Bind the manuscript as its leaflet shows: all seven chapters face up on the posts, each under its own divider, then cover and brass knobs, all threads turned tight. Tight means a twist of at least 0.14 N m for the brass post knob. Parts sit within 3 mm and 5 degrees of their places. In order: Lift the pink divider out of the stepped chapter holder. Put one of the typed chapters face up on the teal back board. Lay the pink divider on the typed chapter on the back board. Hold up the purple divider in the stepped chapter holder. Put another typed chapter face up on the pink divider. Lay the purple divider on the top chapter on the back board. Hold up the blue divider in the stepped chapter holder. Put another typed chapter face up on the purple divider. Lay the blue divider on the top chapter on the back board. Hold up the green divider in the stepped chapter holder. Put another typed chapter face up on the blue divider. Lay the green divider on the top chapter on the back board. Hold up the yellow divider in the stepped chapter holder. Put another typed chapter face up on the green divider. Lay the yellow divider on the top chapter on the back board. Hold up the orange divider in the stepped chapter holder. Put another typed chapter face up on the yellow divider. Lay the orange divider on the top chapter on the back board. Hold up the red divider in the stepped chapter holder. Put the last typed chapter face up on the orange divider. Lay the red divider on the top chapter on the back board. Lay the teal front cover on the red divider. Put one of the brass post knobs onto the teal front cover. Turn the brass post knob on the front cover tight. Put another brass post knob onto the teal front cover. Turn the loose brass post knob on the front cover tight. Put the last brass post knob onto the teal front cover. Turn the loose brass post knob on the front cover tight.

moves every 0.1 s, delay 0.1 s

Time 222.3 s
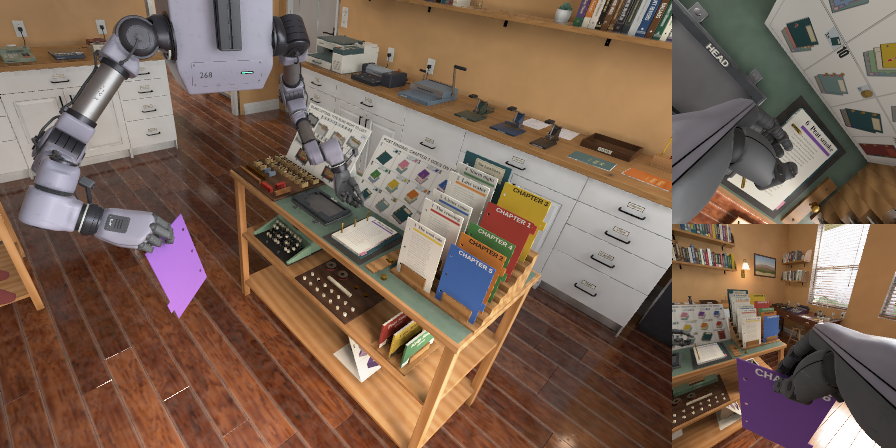C535 R420635425536578551593471479000t515542624i521553625m505552625r488543556l472540551e338612473 L542685564565537434506410456017t515469624i522437625m505437625r488459561l473461555e467614642

R557496521501494494500 L511464463511512466500l500501503
R558496521501493494500 L506472470509509473500t500501500
R558496521501493494500 L503475472508508477500l500500501
R559496522501493494500t504527488i499486494m500489494 L501473468509509475500l500500501
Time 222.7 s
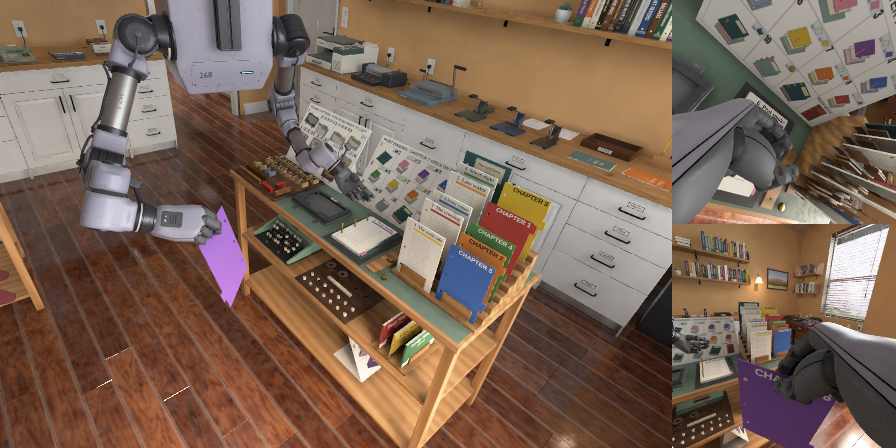C535 R444633433537574557592463488000t515542624i521553625m505552625r488543556l472540551e361623475 L546670550567518428462425446020t515471624i522435625m505435625r489460566l473462559e457622631

R557496521501493494500t504530485i499484492m500487493 L498473466510509474500
R558496521501493494500t505533482i499482491m500485491 L495474467510509476500
R558496521501493494500t505535481i498481491 L493476469510508478500
R558496521501494494500 L492478470509508479500
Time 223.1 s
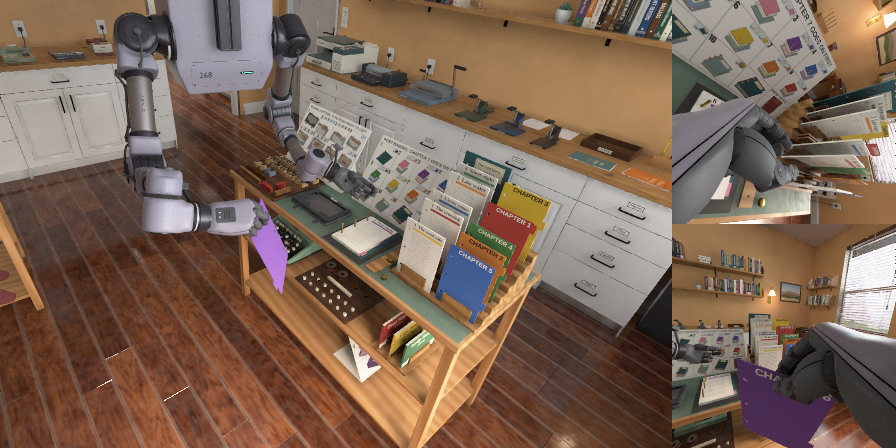C535 R469631442537569562589455496000t515542624i521553624m505552625r488543556l472540551e387626479 L544659536561506421433451444021t515471624i522435625m505435625r489460566l473462560e455627623

R558496521501494494500 L490479466510508478500
R558496521501493494500 L487478462512509476500
R558495521501493494500 L486478462512509476500
R558495521501494494500 L486482467511508480500
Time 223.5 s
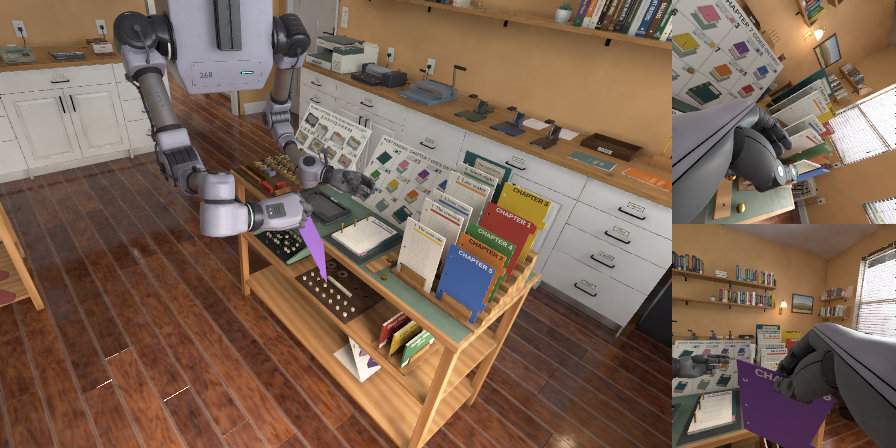C535 R493630451536565567585448505000t514542624i521553625m505552625r488543556l472540551e409621482 L539649522553500415416485447021t515471624i522435625m505435625r489460566l473462560e454630616

R554496520501494495500 L485485468511507480500
R548497518500495496500 L480484460513508476500
R538497513500496496500 L477483453515509473500
R529498509500497497500 L475485452516509473500
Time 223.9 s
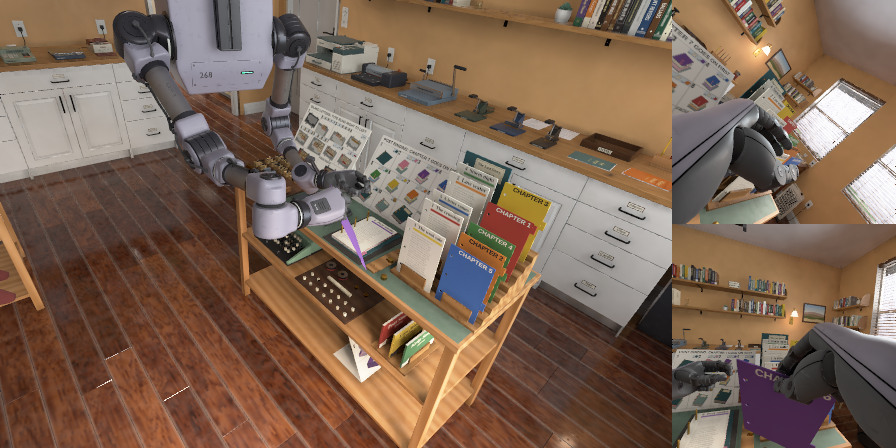C535 R515628459535561571580442511000t514542624i521553625m505552625r488543556l472540551e426609481 L531642506544499410413522457021t515471624i522435625m505435625r489460566l473462560e455633609

R518499505500499498500 L478488460514508477500
R508499502 L484492471510506483500
Rt505532483i499483491m500486492 L491496484506504490500
Rt504525489i499486494m500490495
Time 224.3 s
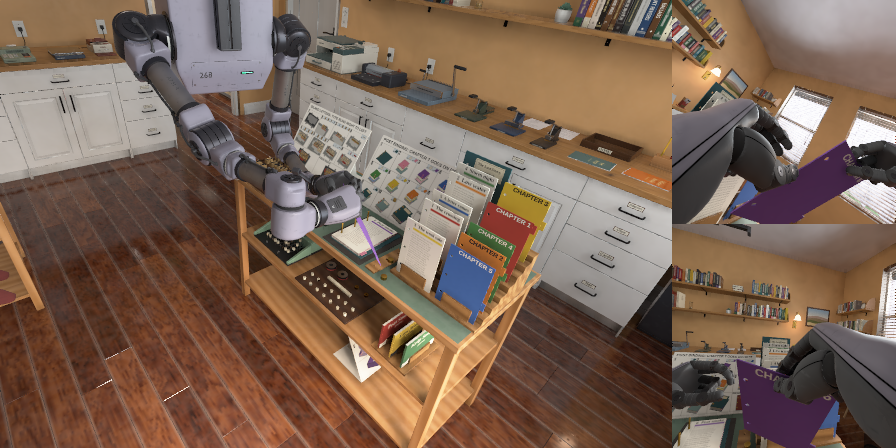C535 R522627461535560572579440513000t514542624i521553625m505552625r488543556l472540551e432601478 L522638491536502407421553470021t515471624i522435625m505435625r489460566l473462560e456636600

L500499499
hold
hold
L503498495502501504500
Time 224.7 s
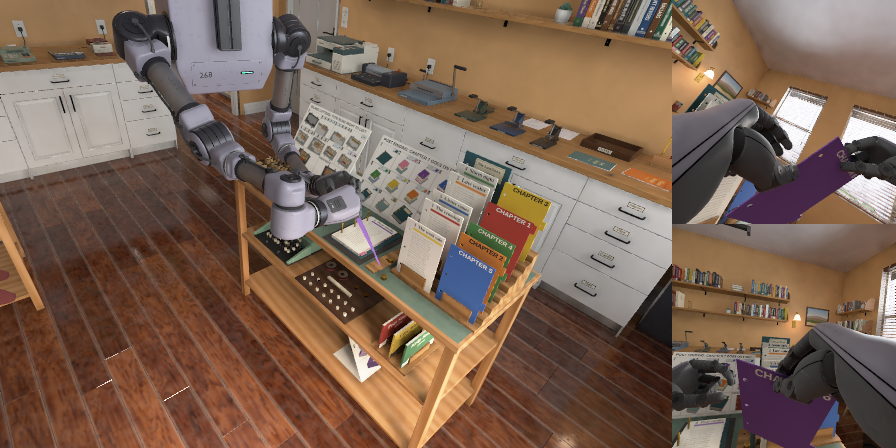C535 R522628461535560572579440512000t515542624i521553625m505552625r488543556l472540551e432602478 L521638490535503406421555472021t515471624i522435625m505435625r489460566l473462560e457636600

L505497488504502507500
L506498482504502507500
L507500481504501506500
L506501482
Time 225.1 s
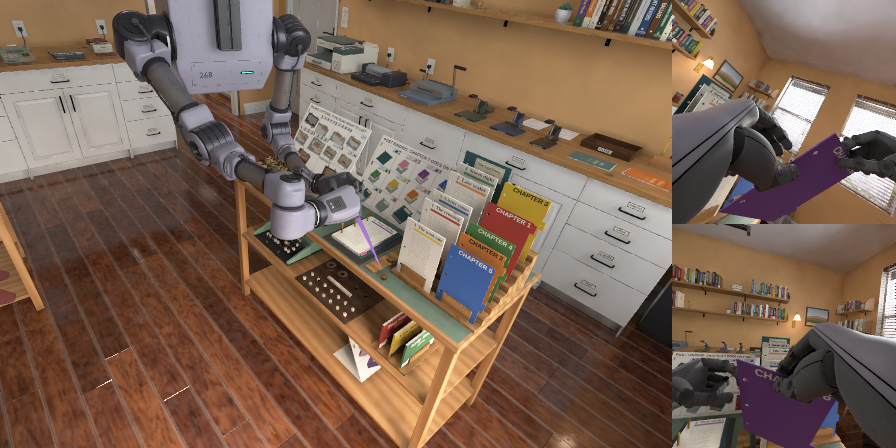C535 R521628461535560572579440512000t515542624i521553625m505552625r488543556l472540551e432602478 L523637485533511406416550477021t515471624i522435625m505435625r489460566l473462560e456636597

L504502486t500498500i500502500m500501500
Lt500495500i500505500m500504500
L501500498t500495500m500504500
L500500500t500495500i500505500m500505500
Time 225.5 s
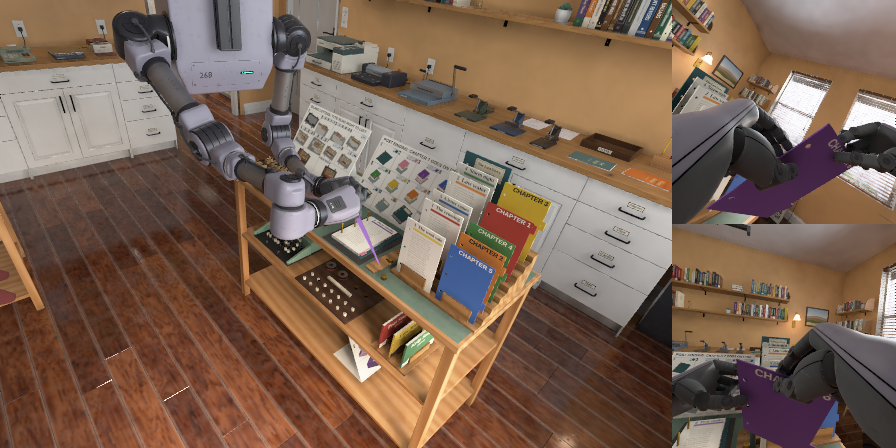C535 R521628461535560572579440512000t515542624i521553625m505552625r488543556l472540551e432602478 L525638480532512406416548477015t515468624i522439625m505438625r489460566l473462560e457637592

Lt500496500i500505500m500505500
Lt500496500i500505500m500505500
Lt500495500i499505500m500505500
Lt500495500i499505500m500505500
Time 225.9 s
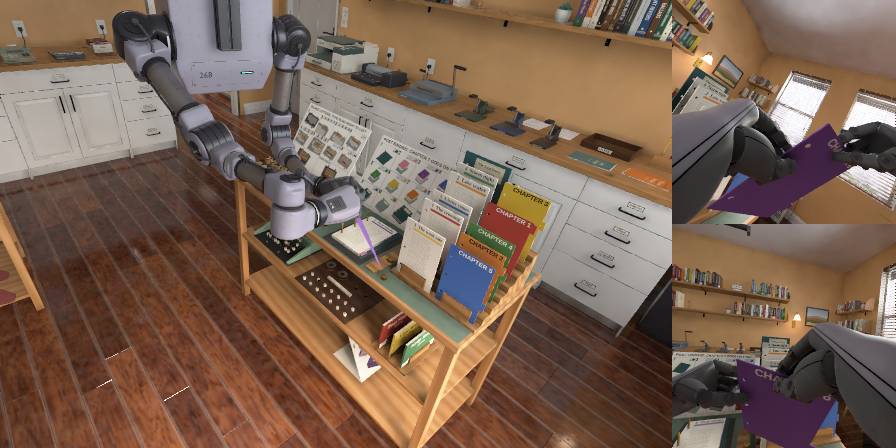C535 R521628461535560572579440512000t515542624i521553625m505552625r488543556l472540551e432602478 L525638480532513406416548477004t515463624i521444625m505444625r489460566l473462560e457637591

Lt500495500i500504500m500505500
Lt501493497i500504498m500503498
Lt503479491i499510495m500508495r500500498l500500498
Lt505467482i499516492m500514491r500500497
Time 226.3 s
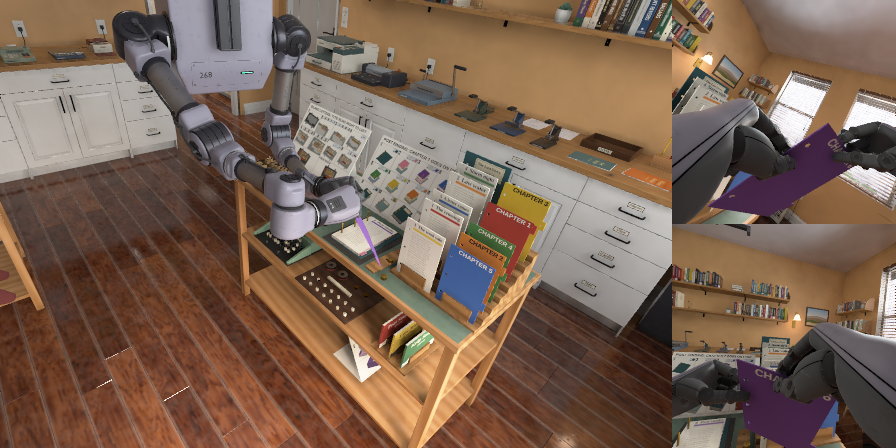C535 R521627461535560572579440512000t515542624i521553625m505552625r488543556l472540551e432602478 L525638480532513406416548477000t515460625i521448626m505447626r489460566l473462560e457637592

Lt505466481i499518491m500515491l500500497
Li498519491m500516490r500500497
Rt502519492i499489495m500493496 Lr500500497l500500498
Rt501507498i500496499m500497499 Ll500500498
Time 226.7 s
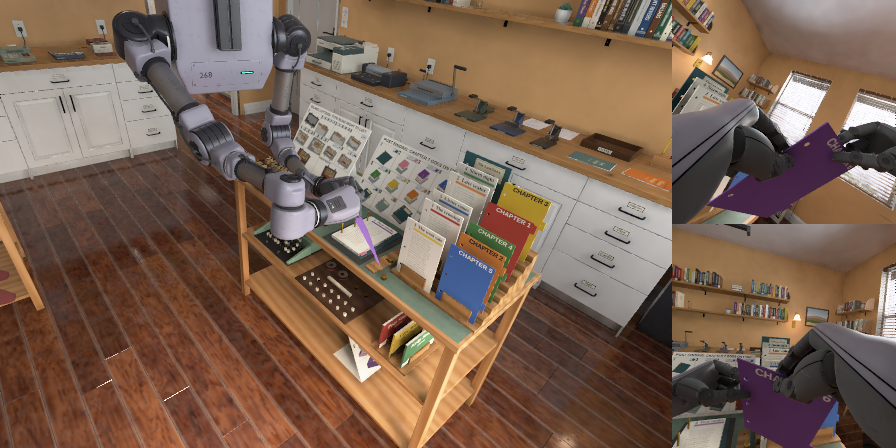C535 R522628461535560572579440512000t515542624i521554625m505552625r488543556l472540551e432602478 L525638480532513406416549477000t515457623i521448625m505448624r489459562l473462556e457637591

Rt500499500i500501500m500501500 Lr500499497l500500498
hold
Ri500501500m500501500 Lr500499497l500499498
Rt500500499m500501500
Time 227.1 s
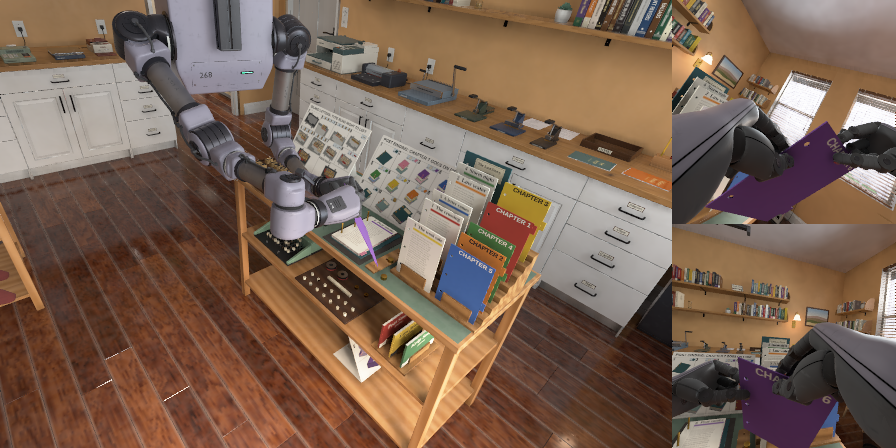C535 R521628461535560572579440512000t515539625i521555625m505553625r488543556l472540551e432602478 L525638480532512406416548477000t515457623i521448625m505448624r488459558l473462554e457637592

Rt500498500i500503500m500503500
Rt500493500i501507500m500506500r500499503l500499502 Lr500499499l500499498
Rt500493500i501507500m500506500r500499505l500499504
Ri500504500r500499505l500499504
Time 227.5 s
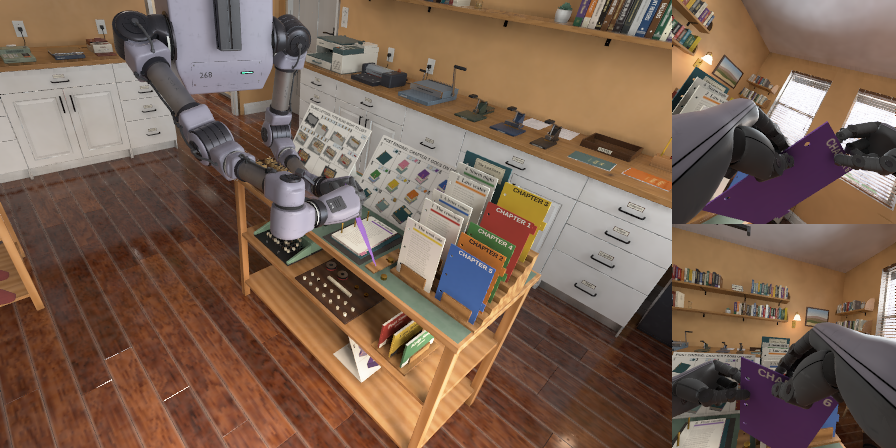C535 R521627461535560572579440512009t515535625i522560625m505558625r488542558l472540552e432602478 L525638480532513406416548477000t515457623i521448625m505448624r488458556l472461552e457637592

Rt500499500i500501500m500502500r500499505l500499505
Ri500498500r500499505l500499504
Rr500499504l500499503
Ri500499500l500499502
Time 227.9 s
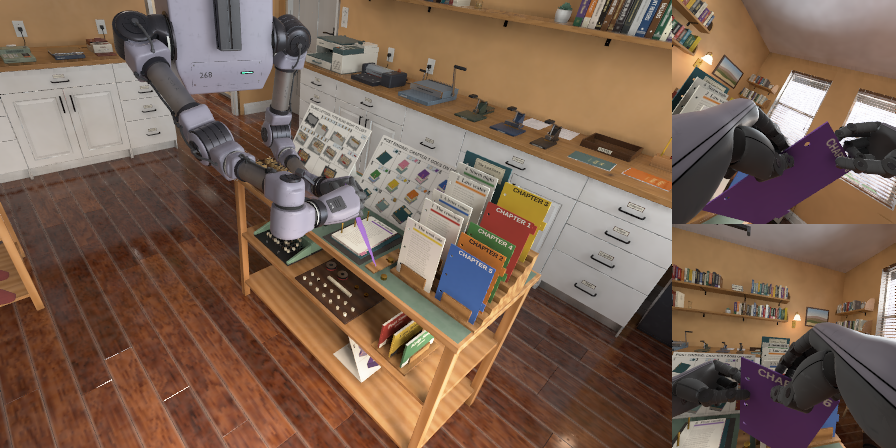C535 R521627461535560572579440512014t515532625i522562625m505561625r489541563l473538558e432602478 L525638480532513406416548477000t515457623i521448625m505448624r488457556l472460551e457637591

R500500499r500499501 L500500501
R498496494 L501503506
R494491488 L503507514499500502500i498520490m500515491l500499500
R487487482500500501500 L507511525495499509500
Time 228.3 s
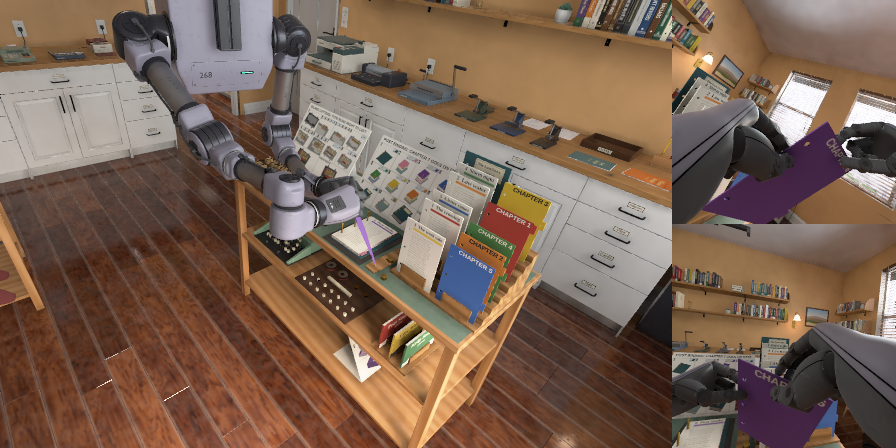C535 R521626459535560572579440512013t515533625i522561625m505561625r489540566l473537559e432601478 L525639481532513406415548477000t515457623i521448625m505448624r488457556l472460551e458637592

R479487479500501502500 L511513534492498517500
R464493478499504503500 L516515543488496526500
R451502480499506504500 L519517549484495532500
R442507482499506506500 L518519550483494533500
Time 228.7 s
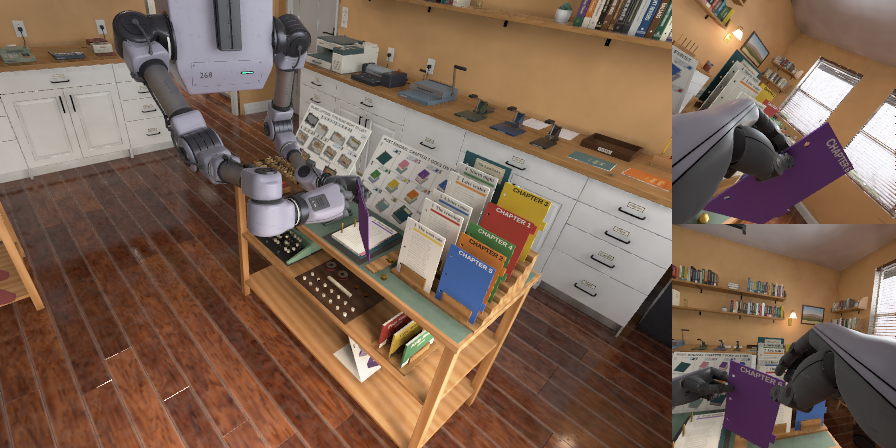C535 R509623450536563569581443510013t515533625i522561625m505561625r489540566l473537559e426605475 L531644497532509406406518470000t515457623i521448625m505448624r488457556l472460551e458636603

R440507482499507506500 L517519547484493531500
R440507481499507506500 L513516537487494525500
R439507481500507506500 L509515531490494521500
R438507480500507507500 L509518532489493522500
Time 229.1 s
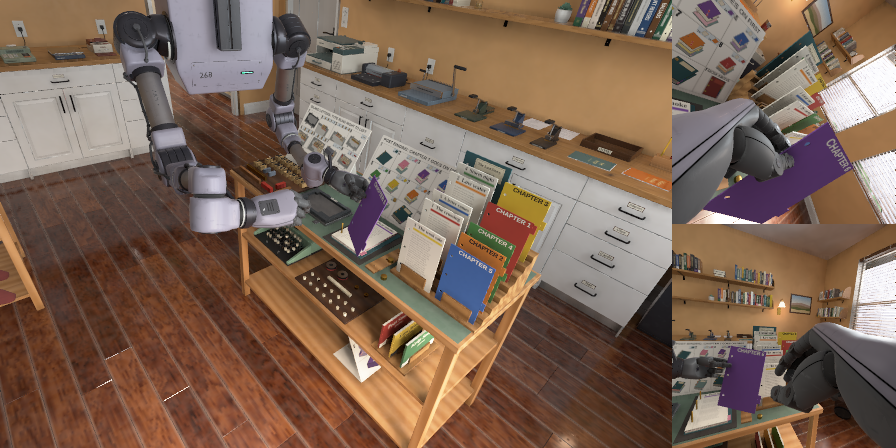C535 R484625443537567564587450502013t515533625i522561625m505561625r489540566l473537559e408619477 L538651515536504407411473464000t515457623i521448625m505448624r488457556l472460551e458631616

R439507480499507507500 L509521536487492525500
R439507480499507506500 L509523539487491527500
R439507480499507506500 L507523538487491526500
R438507480499507506500 L504522532489491523500
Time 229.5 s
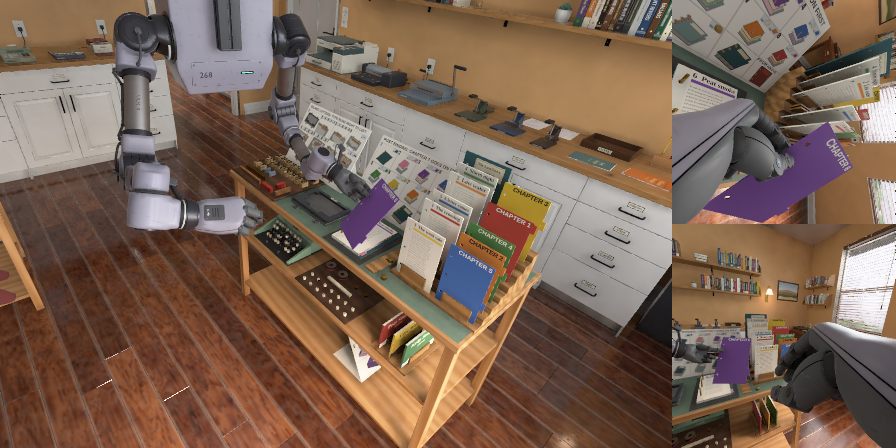C535 R458628435538571559591458493013t515533625i522561625m505561625r489540566l473537559e384624475 L542660530544503410431438464000t515457623i521448625m505448624r488457556l472460551e459627625

R440507481499507506500 L503520528491492520500
R440507480499507506500 L502524531489490523500
R439507480499507506500 L502530539487488528500
R440508481499507506500 L499534543487486531500
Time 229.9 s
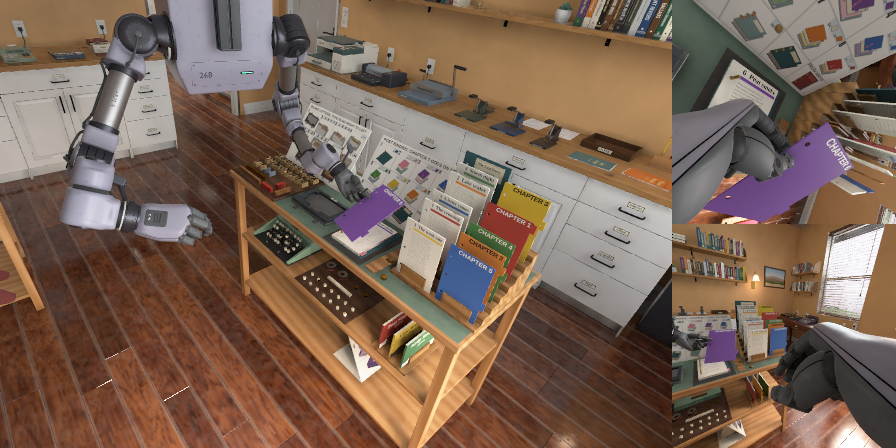C535 R432631426537576554593466484013t515533625i522561625m505561625r489540566l473537559e356620472 L544670544554506416461413469000t515457623i521448625m505448624r488457556l472460551e462621634

R439508481499507507500 L498535543487484531500
R439507480499507507500 L497534537489486527500t506468482i498521489
R439506479499507506500 L497532529491489522500
R440507480499507506500 L498527517495493513500
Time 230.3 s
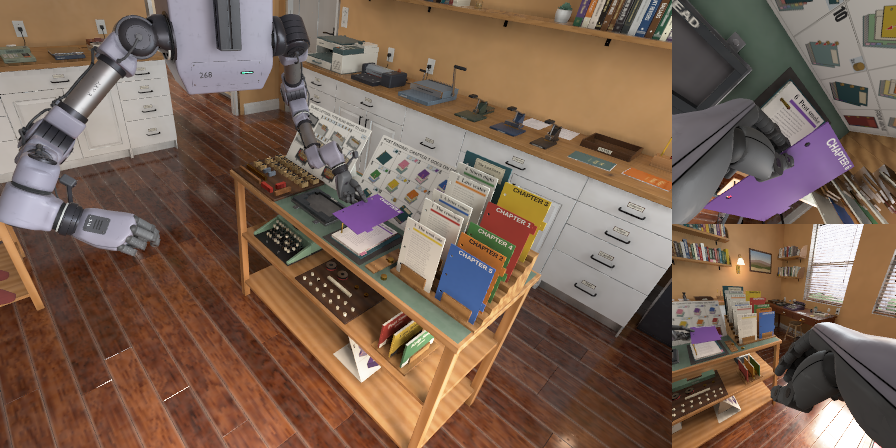C535 R409634420535580549593474476013t515533625i522561625m505561625r489540566l473537559e333608472 L544683559564516425501402480000t515457623i521448625m505448624r488457556l472460551e468613643

R441507481499507506500 L500523507498497505500
R444506481498507506500 L500516501
R451505484498506506500 L500509500
R463504489499505504500 L500504500
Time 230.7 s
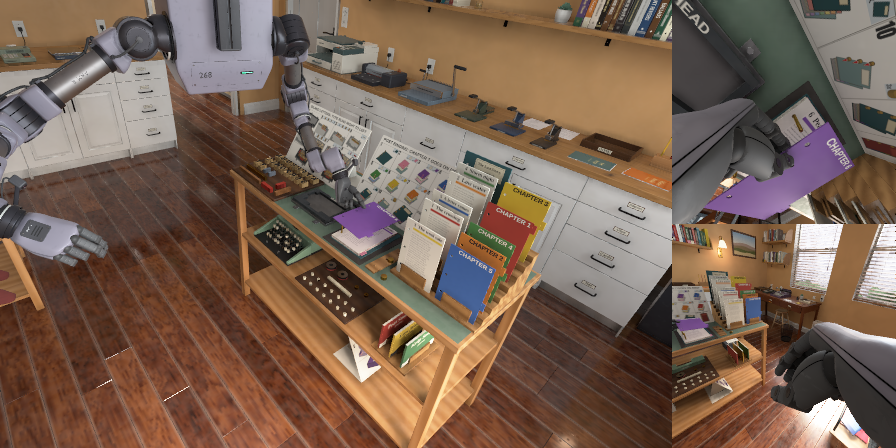C535 R382637411533584544592482465013t515533625i522561625m505561625r489540566l473537559e320594472 L543693564566520428514402486000t515457623i521448625m505448624r488457556l472460551e469614642

R474503492500503503500
R487502496 L500500500
R496501498
hold
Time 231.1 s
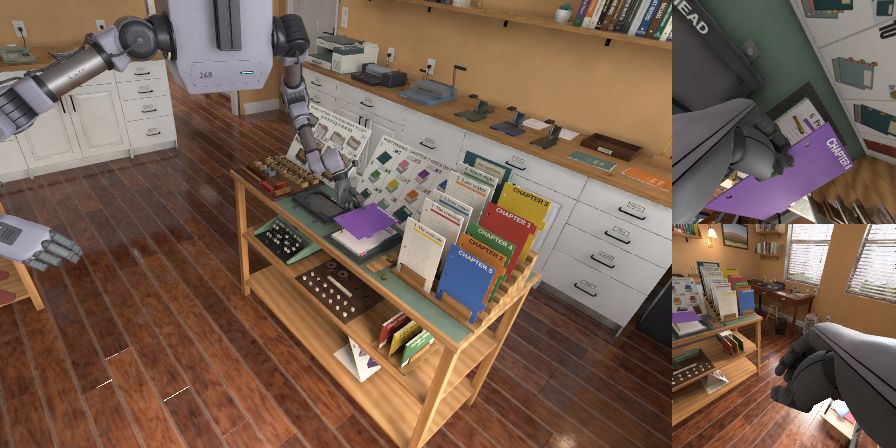C535 R373638408532585542591485462013t515533625i522561625m505561625r489540566l473537559e316589472 L543694564566520428514402485000t515457623i521448625m505448624r488457556l472460551e468615642

R500500500
hold
L500501500
L500503500501499501500
L500504500502499501500
L500505499502499500500
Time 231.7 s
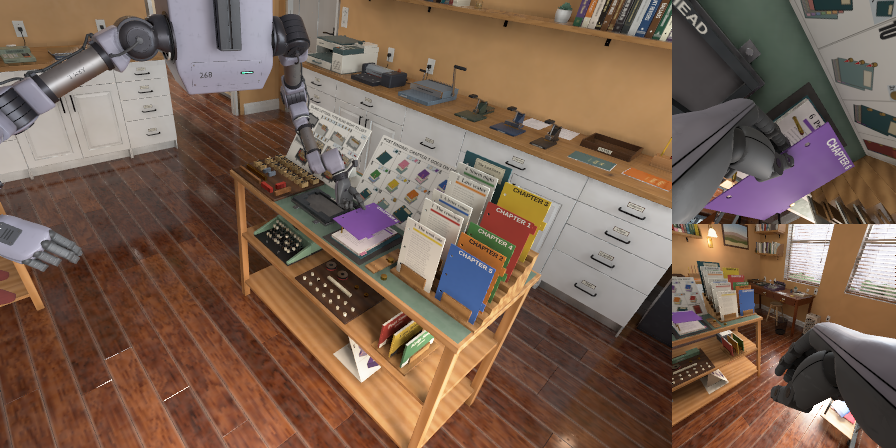C535 R372638408531585542591485462013t515533625i522561625m505561625r489540566l473537559e316589472 L543695564567521429514402485000t515457623i521448625m505448624r488457556l472460551e468615641

L500505500502499500500
L500505500502498500500
R500500500500501500500 L500505500
L500506500501500501500
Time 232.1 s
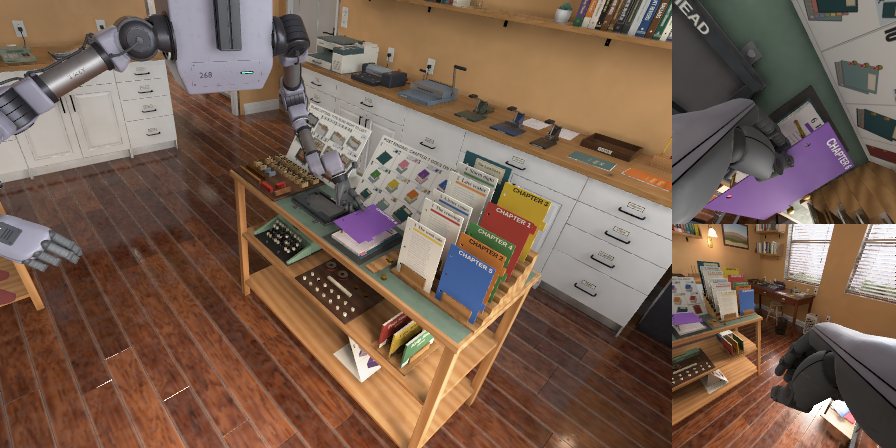C535 R372638408531585542591485462013t515533625i522561625m505561625r489540566l473537559e316589472 L543697564568523430515403482000t515457623i521448625m505448624r488457556l472460551e467617639

L500506500
L501505500502500501500
L500506500502500502500
L500505500502500502500
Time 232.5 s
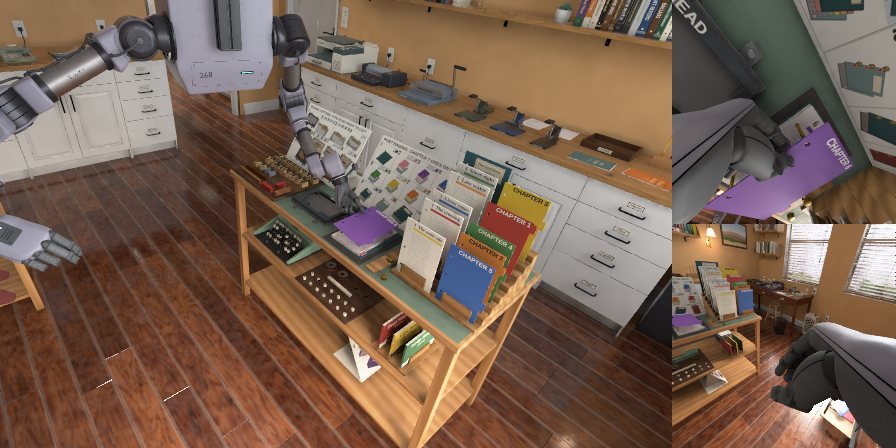C535 R372638408532585542591485461013t515533625i522561625m505561625r489540566l473537559e316588472 L544699564568525431516403480000t515457623i521448625m505448624r488457556l472460551e467618638

L501505500503500503500
L501505500505499504500
L501504499506500506500
L500504499507500508500
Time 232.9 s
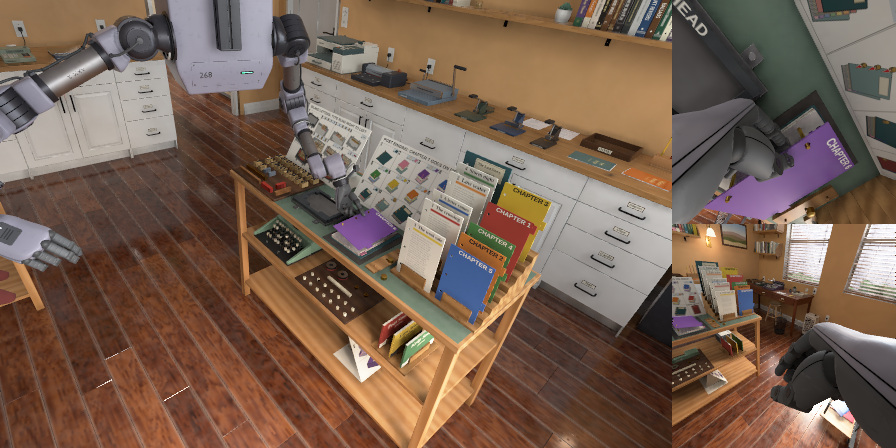C535 R372638408532585542591485461013t515533625i522561625m505561625r489540566l473537559e316588472 L544702564567531432520405476000t515457623i521448625m505448624r488457556l472460551e468620636

L501503499507500507500
L501503499507500506500
hold
L500500500t507469483i498522489m500515492
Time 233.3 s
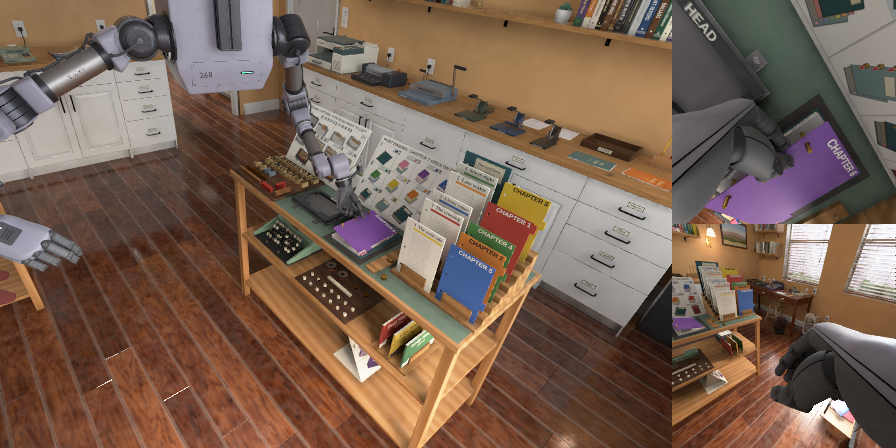C535 R372638408532585542591485461013t515533625i522561625m505561625r489540566l473537559e316588472 L544704564563544436528410466000t515457623i521448625m505448624r488457556l472460551e471621635

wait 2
Lt504476489i499517492m500512494
Lt501491497i500506498m500504498
Lt500501500i500499500m500499500
hold
Li500499499m500499499
Lt500500499
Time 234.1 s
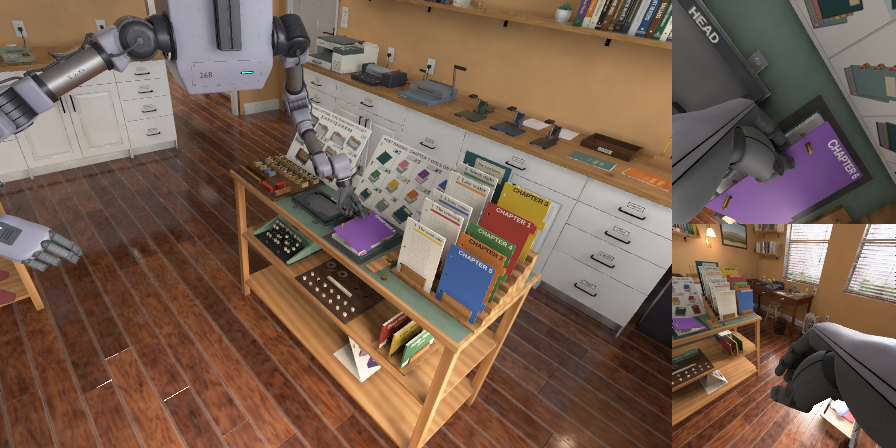C535 R372638408532585542591485461013t515533625i522561625m505561625r489540566l473537559e316588472 L544704564563545437529411465000t515460624i521446626m505446625r488457556l472460551e471621635

Lt500502500i500498500m500497500
Lt500506500i501494500m500495500r500501503l500501502
Lt500507501r500502506l500501504
Lt500504501i500497500r500502507l500501504
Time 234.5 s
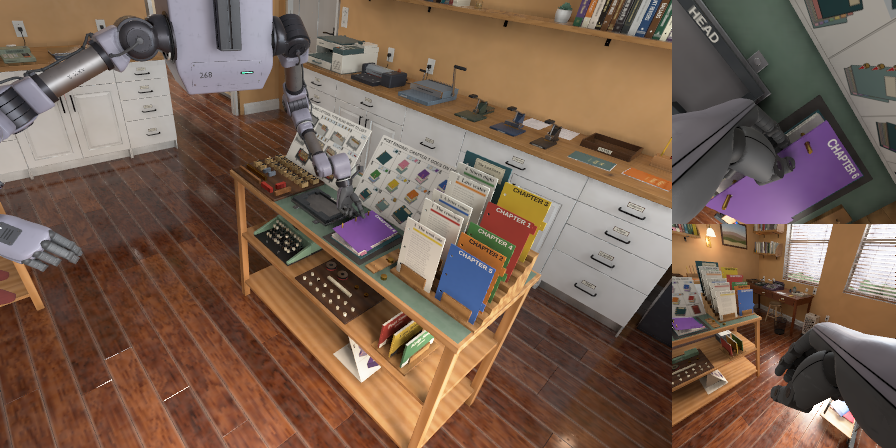C535 R372638408532585542591485461013t515533625i522561625m505561625r489540566l473537559e316588472 L544704564563545437529411465004t515462624i521443625m505443625r488458557l472460552e471621635

Lm500498501r500501505l500501504
Li500501500r500501504l500501504
Ll500501503
L500499500l500501502
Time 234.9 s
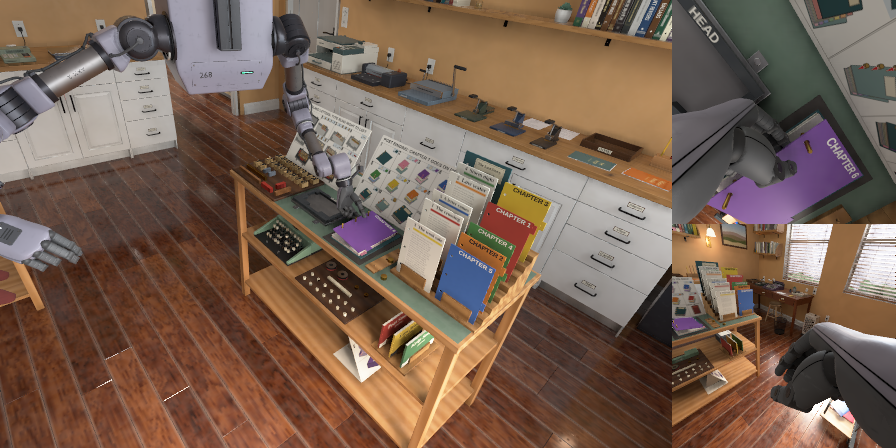C535 R372638408532585542591485461013t515533625i522561625m505561625r489540566l473537559e316588472 L544704564563545437529411465011t515466625i522440625m505441625r489460564l473461557e471621635

L499498500m500498501
L496498504
L492498509m500501500
L488497512
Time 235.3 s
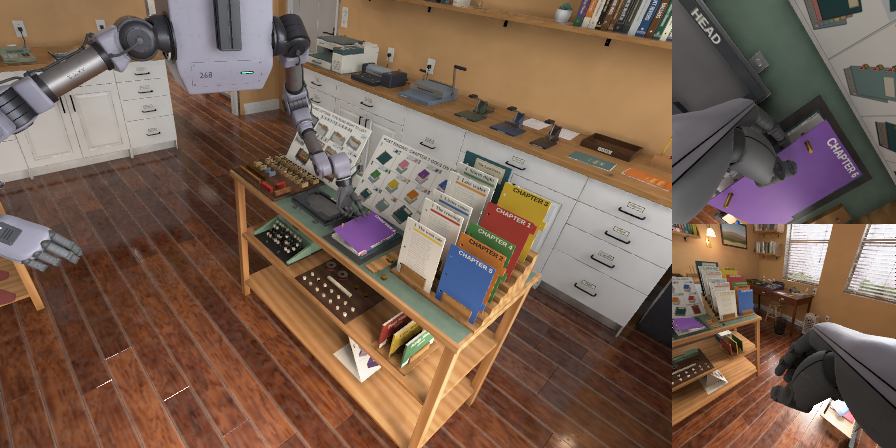C535 R373638408532585542591485461013t515533625i522561625m505561625r489540566l473537559e316588472 L543703564563545437529411465011t515466625i522440625m505439626r489460566l473462559e471620636

L488493513
L492481508
L500467502t500501500i500499500m500499500
L512455494502501496500
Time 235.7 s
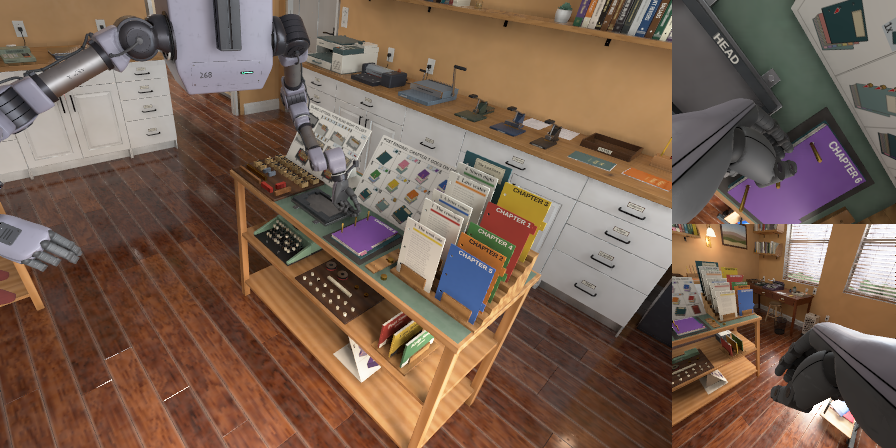C535 R372638408532585542591485461013t515533625i522561625m505561625r489540566l473537559e316588472 L539699569563546437530411465010t515466625i522440625m505441626r489460566l473462559e469615641

L521449488505502491500
L528447482506503487500t500501500
L532449480506503486500
L534449480506503485500
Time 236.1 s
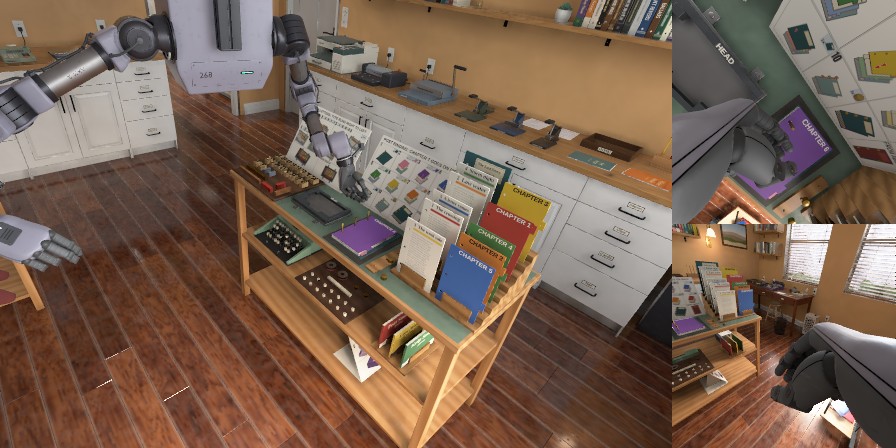C535 R372638408532585542591485461013t515533625i522561625m505561625r489540566l473537559e316588472 L546679565566542437519411460012t515467625i522439625m505440626r489460566l473462559e479609646

L534449480507503484500
L534450480507503484500
L534450480506502485500
L533450480506502485500
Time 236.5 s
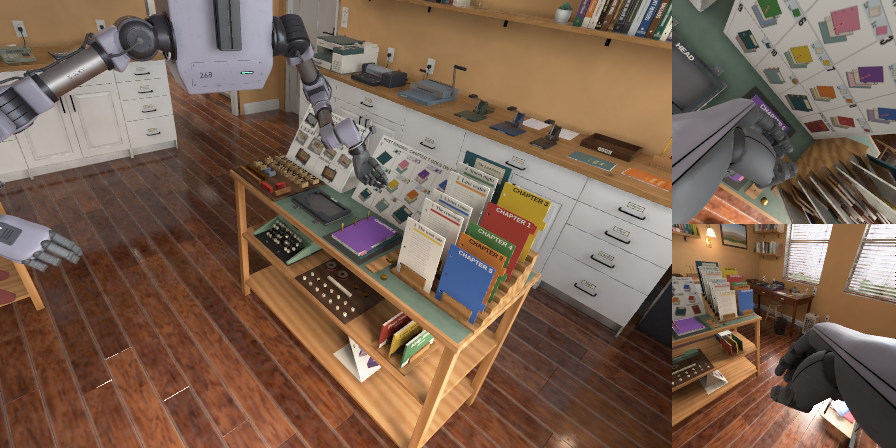C535 R372638408532585542591485461013t515533625i522561625m505561625r489540566l473537559e316588472 L560657556571533437497413451013t515467625i522439625m505440626r489460566l473462559e492609644

L533451481507503485500
L531453481506503486500
L529457484505502487500
L520469489504501490500
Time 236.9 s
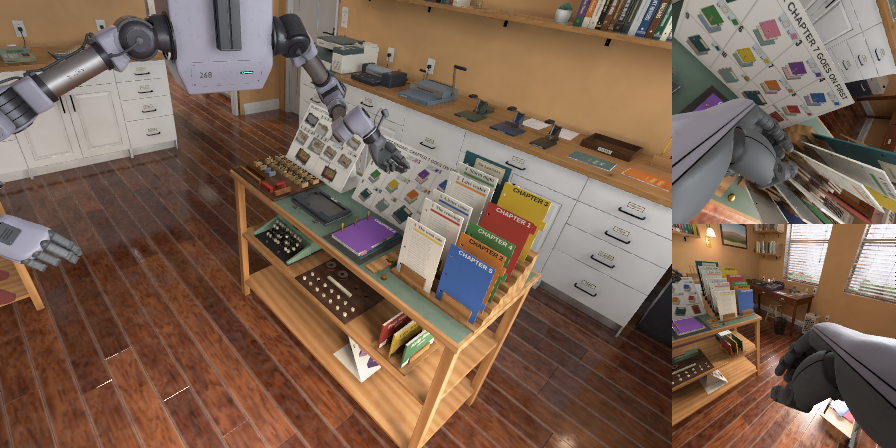C535 R372638408532585542591485461013t515533625i522561625m505561625r489540566l473537559e316588472 L574636548574524437478420444013t515467625i522439625m505440626r489460566l473462559e507608637

L513480492503501494500
L506491496501500497500
hold
hold
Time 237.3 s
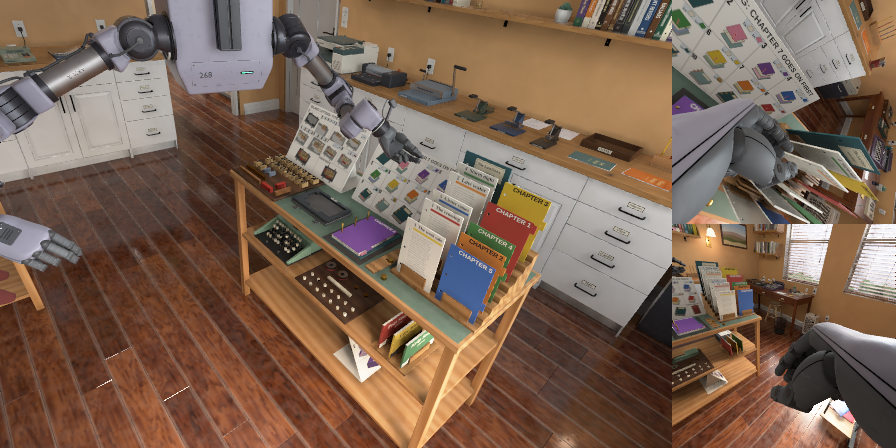C535 R372638408532585542591485461013t515533625i522561625m505561625r489540566l473537559e316588472 L580627544575519436469425441013t515467625i522439625m505440626r489460566l473462559e512608633

hold
hold
B502501505
L500500500 B505502513
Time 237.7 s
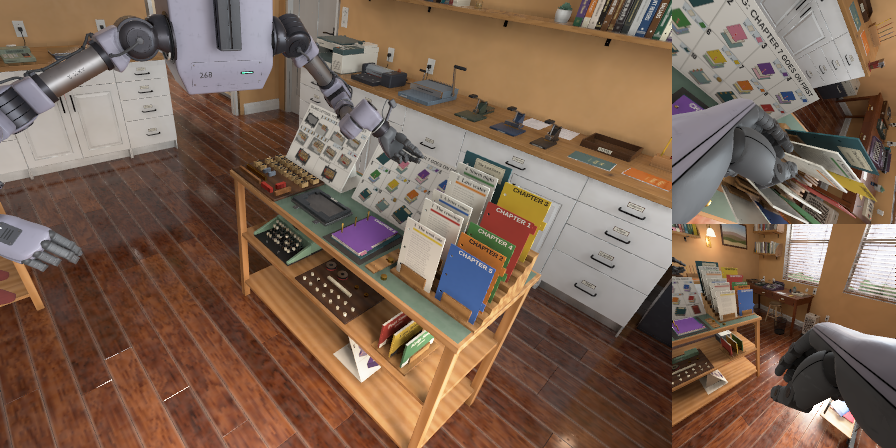C535 R372638408532585542591485461013t515533625i522561625m505561625r489540566l473537559e316588472 L580627544575519437469425441013t515467625i522439625m505440626r489460566l473462559e512609633

B508504523
B512505533
B515507542
B518509550
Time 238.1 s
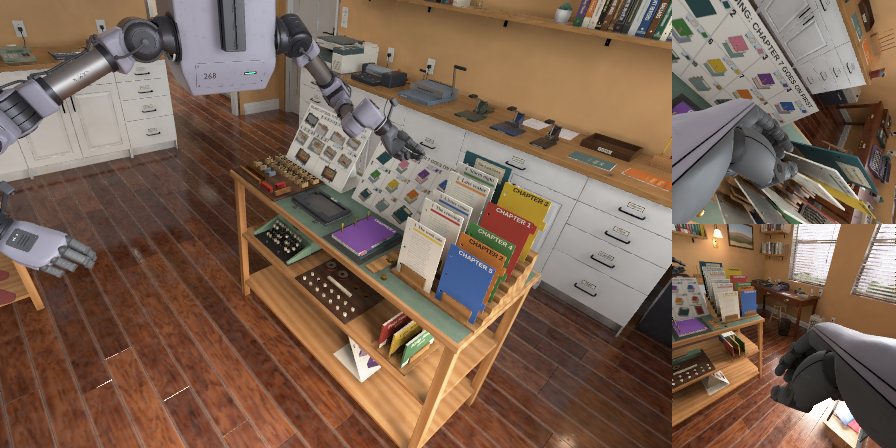C535 R382638405530585543593485466013t515533625i522561625m505561625r489540566l473537559e324588464 L583627550578519440472425440013t515467625i522439625m505440626r489460566l473462559e510609637

B521511558
B523511564
B525512570
B526513576
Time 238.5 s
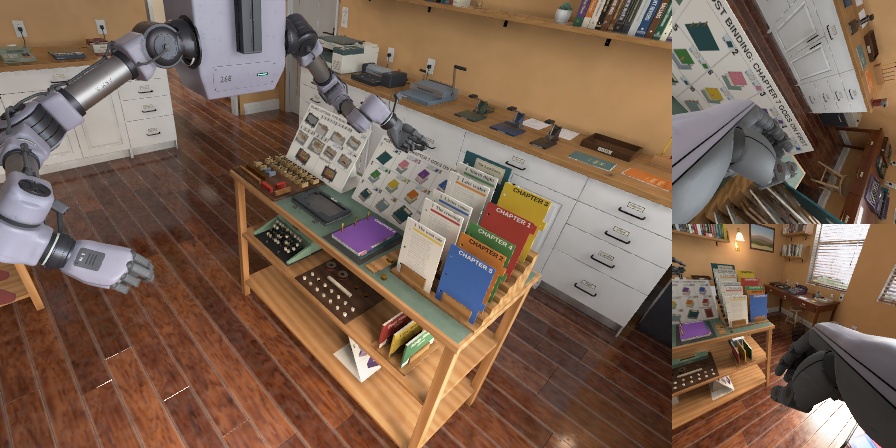C535 R419638396522585548597485483013t515533625i522561625m505561625r489540566l473537559e350588445 L591627574587519455483425436013t515467625i522439625m505440626r489460566l473462559e505609646

B528515581
B529515583
B529515582
B530516585
